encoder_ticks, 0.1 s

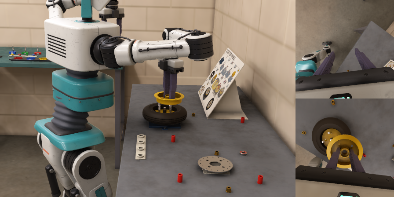R joints 106 57 -99 130 99 -88 80, 338 -213 996, 0 0 -100, -14 -99 0, 36. L joints 135 64 -109 105 -66 106 -45, 389 335 1152, 0 0 -100, 100 6 0, 76. Torso joints 391. Base. Camera -688 -1435 1486, 57 76 -30, 81 -59 2
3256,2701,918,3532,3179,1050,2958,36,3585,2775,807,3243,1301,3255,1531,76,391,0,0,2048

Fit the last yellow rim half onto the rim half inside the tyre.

3242,2591,920,3469,3178,1070,3217,0,3586,2775,807,3244,1301,3255,1532,76,391,0,0,2048
